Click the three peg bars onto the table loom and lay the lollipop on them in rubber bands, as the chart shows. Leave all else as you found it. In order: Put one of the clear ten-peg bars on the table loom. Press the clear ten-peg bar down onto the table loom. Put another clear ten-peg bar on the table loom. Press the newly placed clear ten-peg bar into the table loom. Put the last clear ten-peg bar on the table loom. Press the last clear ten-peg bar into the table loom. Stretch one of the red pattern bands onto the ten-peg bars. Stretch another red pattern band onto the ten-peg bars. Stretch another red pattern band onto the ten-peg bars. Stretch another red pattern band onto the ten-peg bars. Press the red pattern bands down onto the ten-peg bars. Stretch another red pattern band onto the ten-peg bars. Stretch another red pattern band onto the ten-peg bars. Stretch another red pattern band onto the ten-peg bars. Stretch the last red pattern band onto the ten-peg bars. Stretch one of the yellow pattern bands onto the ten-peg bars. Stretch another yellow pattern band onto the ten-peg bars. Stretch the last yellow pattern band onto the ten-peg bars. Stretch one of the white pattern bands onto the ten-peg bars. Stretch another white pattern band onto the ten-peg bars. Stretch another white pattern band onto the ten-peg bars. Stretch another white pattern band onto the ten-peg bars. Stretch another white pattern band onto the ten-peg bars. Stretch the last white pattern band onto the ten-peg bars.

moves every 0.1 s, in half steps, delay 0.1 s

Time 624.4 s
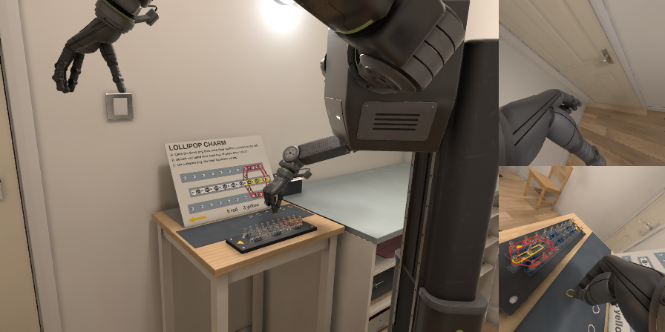C514 R523608536500600499419500442000t513536604i514544606m506537557r492534550l482534546e599533519 L429503412500600500600500492080t513510603i518411604m503411605r489410602l476412586e487451342

R512520508t500505498i501495498
R514516508m500500501r500500501
R516510508
R516508508l500500501
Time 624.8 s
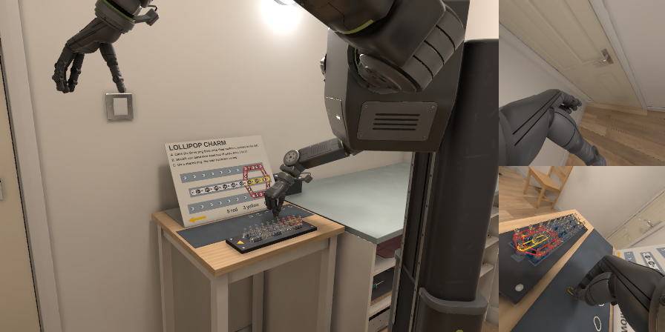C514 R525612539500600500418500443000t513535604i514543605m506537556r492535550l482534545e597535519 L429503412500600500600500492080t513510603i518411604m503411605r489410602l476412586e487451342

R514504506t500505499i501494498
R510502504m500500501
hold
hold
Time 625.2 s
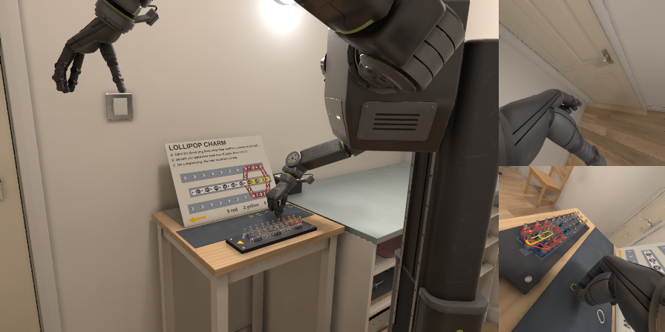C514 R527613540500600500418500443000t513536605i514544606m506537557r492535551l482534546e598535518 L429503412500600500600500492080t513510603i518411604m503411605r489410602l476412586e487451342

hold
Ri501494498
Rt500501499i500498499m500500501r500499501
Rt500494500i499504500m500500503r500500502l500500501
Rt500490500i499509500m500500505
Rt500489500i499510500r500500502l501498503
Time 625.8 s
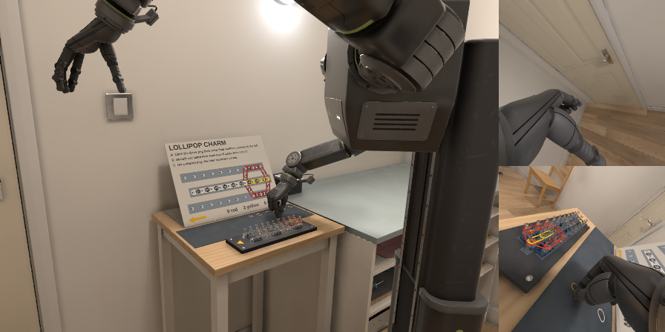C514 R527614540500600500418500443000t513535604i514545605m506537558r492535552l482534546e598535518 L429503412500600500600500492080t513510603i518411604m503411605r489410602l476412586e487451342

Rt500493500i499507500r500499503l501499503
Rr499500502l500500501
Rr500500501l500500501
Rr500499501
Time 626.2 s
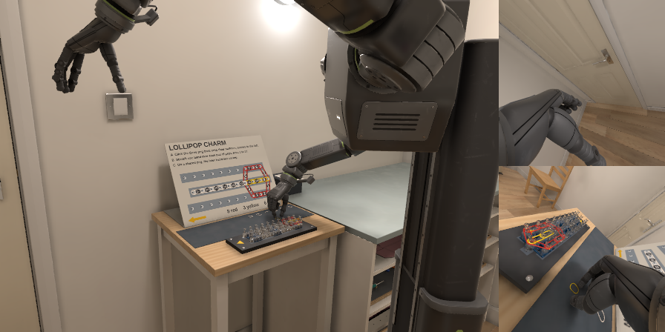C514 R527614540500600500418500443008t513525604i513554605m506537562r492534555l482533549e598535518 L429503412500600500600500492080t513510603i518411604m503411605r489410602l476412586e487451342

Rr500499501
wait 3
R502496498
R502494498
R502490498
R502484498
R502476498
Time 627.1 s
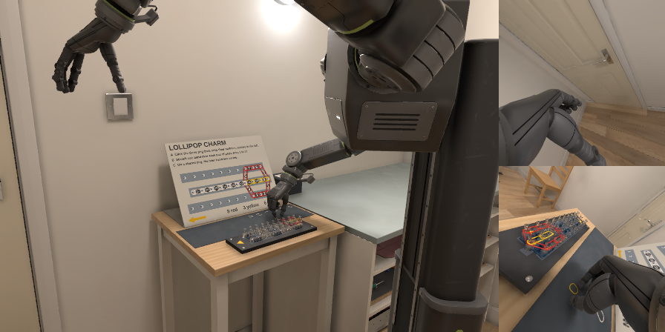C514 R527613540500600500418500443008t513525605i513554605m506537562r492534555l482533550e598535518 L429503412500600500600500492080t513510603i518411604m503411605r489410602l476412586e487451342

R500470498
R500466498
R502468498
R502474498
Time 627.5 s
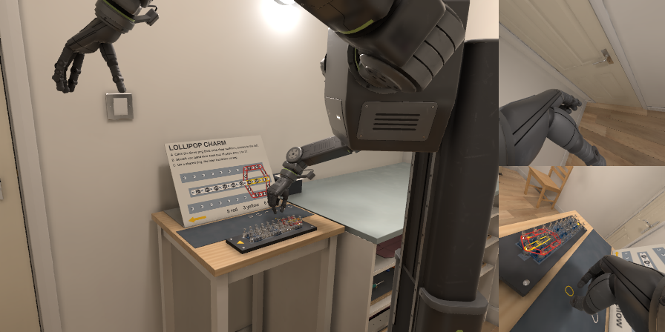C514 R527609540500600500418500443008t513525605i513554605m506537562r492534555l482533550e600533519 L429503412500600500600500492080t513510603i518411604m503411605r489410602l476412586e487451342

R502480498
hold
hold
hold
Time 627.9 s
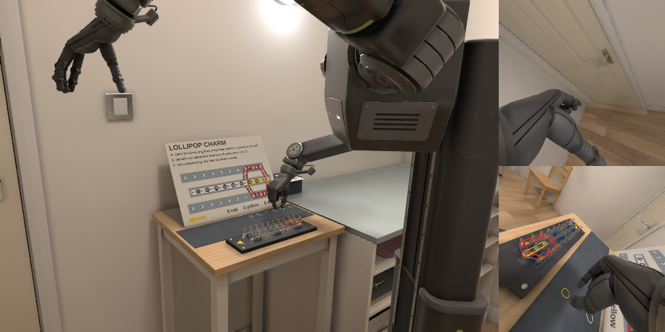C514 R527605540500600500418500443008t513525605i513554605m506537562r492534555l482533550e601531519 L429503412500600500600500492080t513510603i518411604m503411605r489410602l476412586e487451342

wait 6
Rt500499500i500502500
Rt499492502i499510502
Rt499479502i499523502
Rt500470500i500530499
Rt501472497i501525496
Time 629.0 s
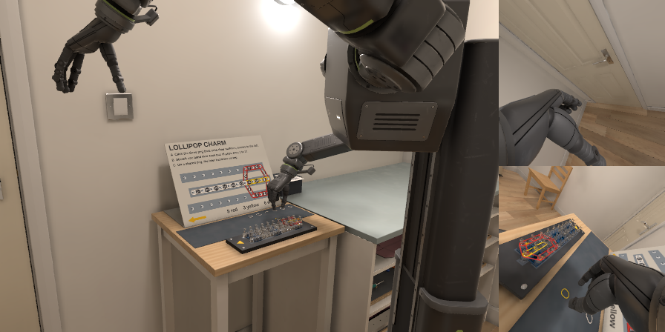C514 R527605540500600500418500443021t512517606i512564608m506537562r492534555l482533550e601531519 L429503412500600500600500492080t513510603i518411604m503411605r489410602l476412586e487451342

hold
hold
hold
hold
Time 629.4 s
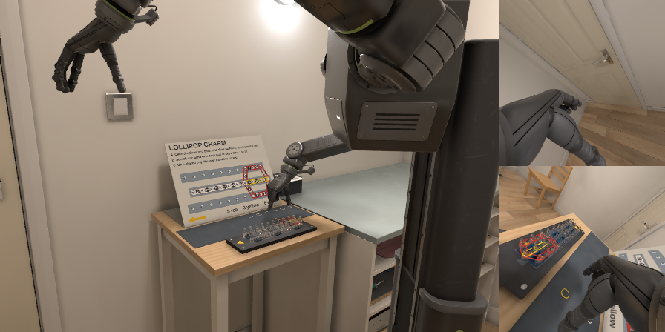C514 R527605540500600500418500443058t513490604i513585605m506537562r492534555l482533550e601531519 L429503412500600500600500492080t513510603i518411604m503411605r489410602l476412586e487451342

R502504500498504500500t500505501i500496499
R504512500496508498500t500509500i500489492
R506522502494514496500t500512496i500488491
R508528502492516494500t500513489i500489487
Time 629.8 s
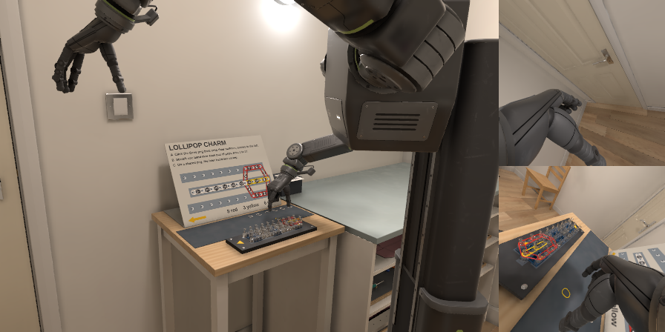C514 R527606540501600498417500445048t513496604i513576602m506537562r492534555l482533550e601532519 L429503412500600500600500492080t513510603i518411604m503411605r489410602l476412586e487451342

R508526502492516494500t500512487i501491492
R506518500t500510490i501490495
R504510500498506498500t501511495i501491499
Rt501510498i501489500
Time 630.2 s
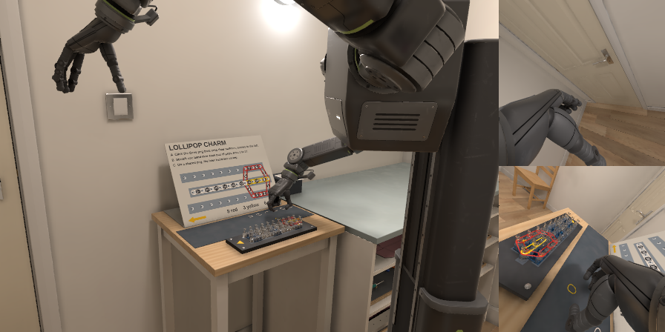C514 R528611541503600494413500452027t513511591i514564592m506537562r492534555l482533550e599534518 L429503412500600500600500492080t513510603i518411604m503411605r489410602l476412586e487451342

R502500498t501512499i501490500
Ri501495500
Ri500496500
Rt500504500i500498500
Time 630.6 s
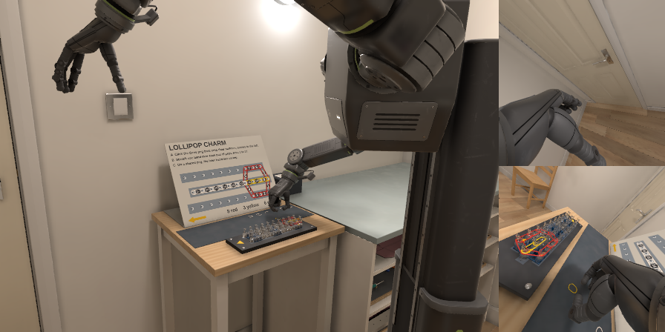C514 R528611541503600494412500452011t514522590i515554592m506537562r492534555l482533550e599534518 L429503412500600500600500492080t513510603i518411604m503411605r489410602l476412586e487451342

Rt499495500i500496499
Rt500497500i500499500
Rt501502500
Rt501503499i501498499m500500499
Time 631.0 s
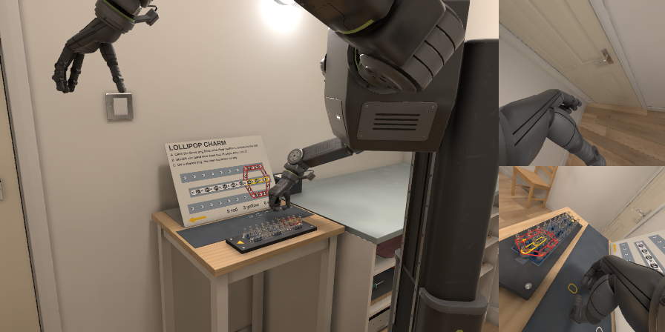C514 R528611541503600494412500452010t514521590i515552592m506537562r492534555l482533550e599534518 L429503412500600500600500492080t513510603i518411604m503411605r489410602l476412586e487451342

Rt500501500i500501500m499500500
Rt500499500i500500499
Rt500502501i499502501
hold
hold
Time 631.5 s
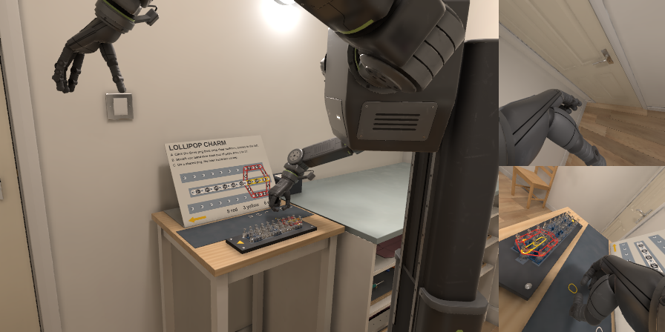C514 R528611541503600494412500452008t514524590i515552591m505537562r492534555l482533550e599534518 L429503412500600500600500492080t513510603i518411604m503411605r489410602l476412586e487451342

hold
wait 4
R500508496500496500500t500500499i500499499
R500518494500492500500t500503498i501496498m500500499r500500499
R498526492500490500500t500502500i500497500m500499500r500501500
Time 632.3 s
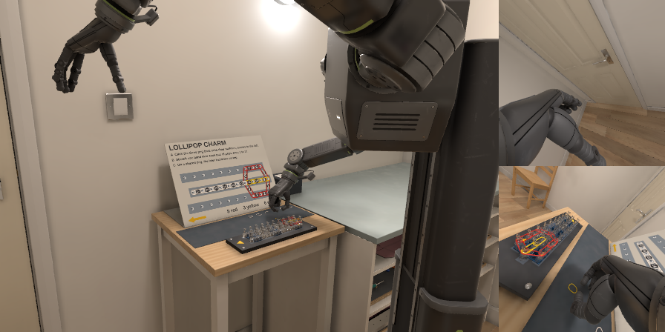C514 R528611541503600494412500452006t515526591i515553592m505537562r492534555l482533550e599534518 L429503412500600500600500492080t513510603i518411604m503411605r489410602l476412586e487451342

R500528494500490500500t500501500i500499500r500501500
R500526494t500503499i500497499m500500499r500500499l500500499
R500522498t500499500i500499500m500500501r500499500l500500501
R502514498t500501499i500497499m500501500l501500500
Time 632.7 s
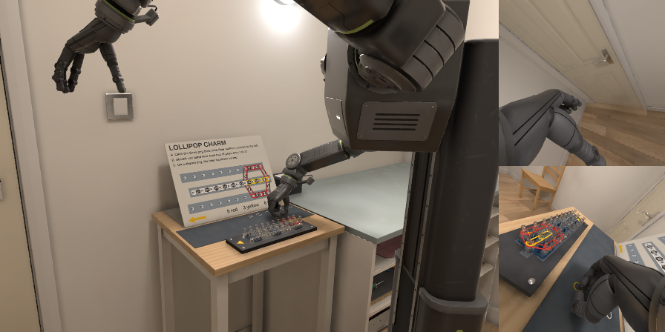C514 R528615540504600494415500447002t515528590i515550592m505536562r492534555l482533550e596537518 L429503412500600500600500492080t513510603i518411604m503411605r489410602l476412586e487451342

Rt500500501i500500501m500500501r500500501l500500501
Rt500501500i500499500
Rt500504499i500497499m500500498r500501498l500500498
Rt500501500i500500501m500500501r500501500l501500500
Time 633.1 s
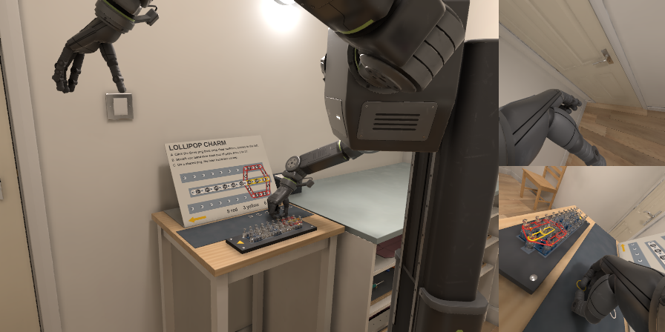C514 R528618540504600494415500447000t515530590i515549591m505536562r492534556l482533550e595538518 L429503412500600500600500492080t513510603i518411604m503411605r489410602l476412586e487451342

Rt500500501m500500501r500500501l501500500
Rt500503501i501496501r500500501l500500501
hold
Rt500504500i500495500
Rt500504500i500495499
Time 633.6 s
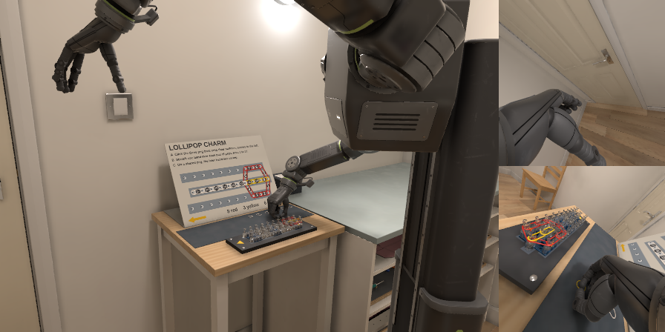C514 R528618540504600494415500447000t515533590i516545592m505536562r492534555l482533550e595538518 L429503412500600500600500492080t513510603i518411604m503411605r489410602l476412586e487451342

Rt500504500i500495499
Rt500504500
Rt500501499i500498499
Rt501504497i501495497m500500498r500500499l500500499
Rt501505497i502494496m500500497r500500497l501500498
Ri501494496
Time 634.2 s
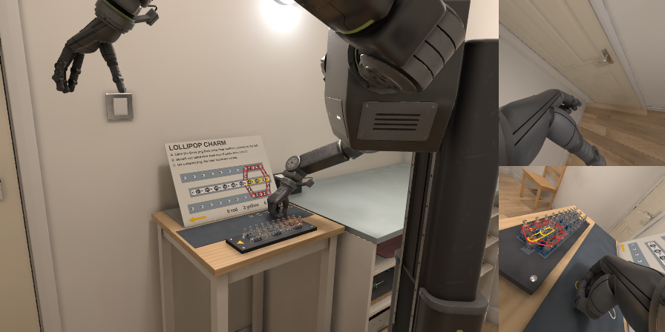C514 R528618540504600494415500447000t515534591i516543592m505536562r492534555l482533550e595538518 L429503412500600500600500492080t513510603i518411604m503411605r489410602l476412586e487451342

Rm500500497l501500498
R502496498m500500497r500500498l500500498
R500490498r500500498l500500498
R498486496m500500497r500500498l500500498
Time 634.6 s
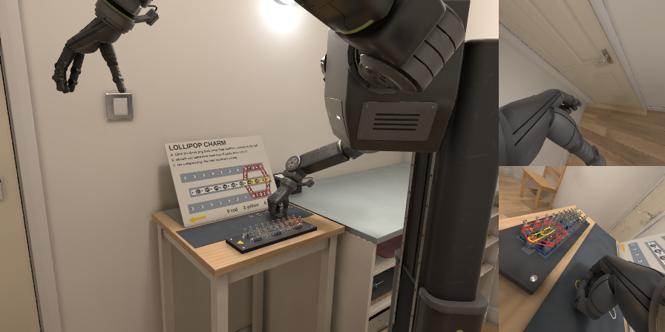C514 R528618540504600494415500447000t514534591i516543592m505536558r492534552l483533547e595538518 L429503412500600500600500492080t513510603i518411604m503411605r489410602l476412586e487451342

R494484494r500500498l500500498
R492486492r500500498l500501498
R490488490m500501498r500501498
R490490490
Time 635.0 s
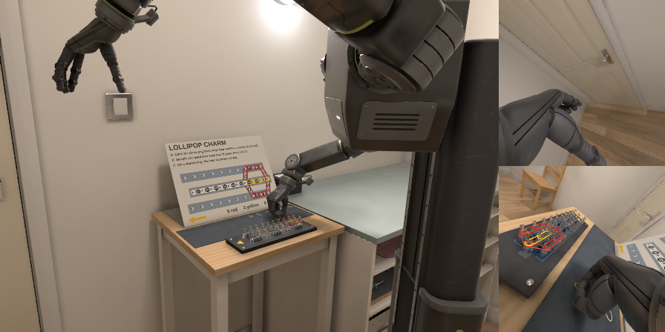C514 R527616539504600494415500447000t515534591i516542592m505536556r492534550l482533545e596537518 L429503412500600500600500492080t513510603i518411604m503411605r489410602l476412586e487451342

R490494492l500501499
R494500494r499501499
R496504496
hold
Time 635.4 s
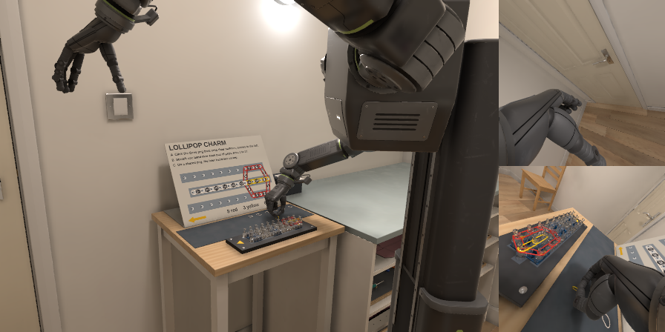C514 R525615538504600494415500447000t515534591i516542592m505537554r492535549l482534544e595537519 L429503412500600500600500492080t513510603i518411604m503411605r489410602l476412586e487451342

R500502498
R502500498
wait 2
Ri501496497m500500501r500500501l500500501
Rt500502498i500500498m500501503r500500502l501499503
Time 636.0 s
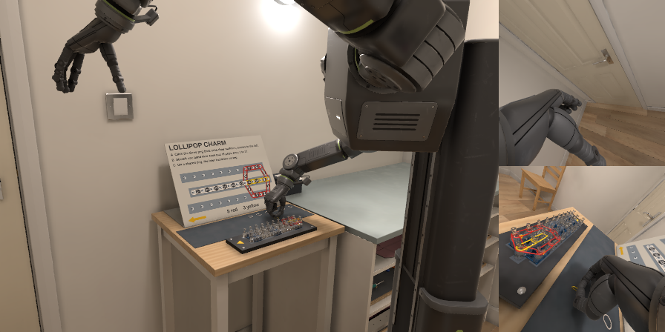C514 R525615538504600494415500447000t515534591i516542592m505537554r491535548l482535544e595537519 L429503412500600500600500492080t513510603i518411604m503411605r489410602l476412586e487451342

Rt500498499i500504499m500500504r500499503l500499503
Rt500497499i499505500m500499507r500499506l500499505
hold
Rm500499503
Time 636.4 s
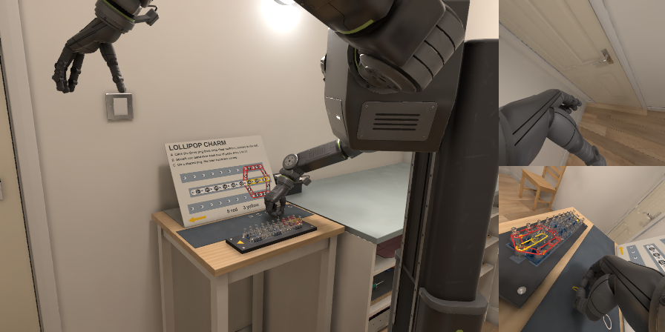C514 R525615538504600494415500447000t515533590i516546591m505537560r491534553l482533548e595537519 L429503412500600500600500492080t513510603i518411604m503411605r489410602l476412586e487451342

Rm500500502
hold
hold
Rt500504501i501495500
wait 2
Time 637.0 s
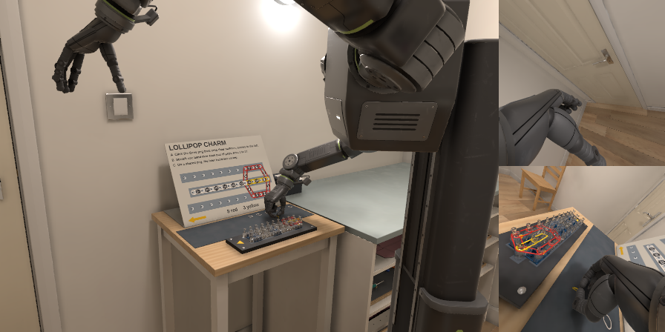C514 R525615538504600494415500447000t515533590i516546592m505536562r491534555l482533550e595537519 L429503412500600500600500492080t513510603i518411604m503411605r489410602l476412586e487451342

Rt500505500i500495499
hold
Rt500505499i501495498
Rt501503497i501496497
Rt501506496i501493495m500500498r500500499l501500499
Rt501508495i501492494m500500497r500500498l501500498
hold
Rm500500497r500500498l501500498
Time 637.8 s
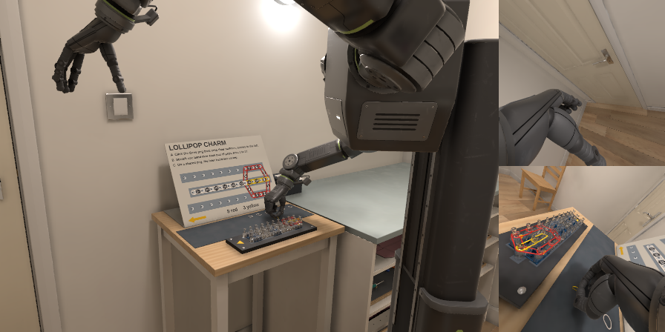C514 R525615538504600494415500447000t514535592i516544593m505536561r491534554l482533549e595537519 L429503412500600500600500492080t513510603i518411604m503411605r489410602l476412586e487451342

R502494498m500500497r500500498l501500498
R502488498i497493495r500500498
R502480498m500500497r500500498l500500498
R502476498r500500498l500500498e508484510
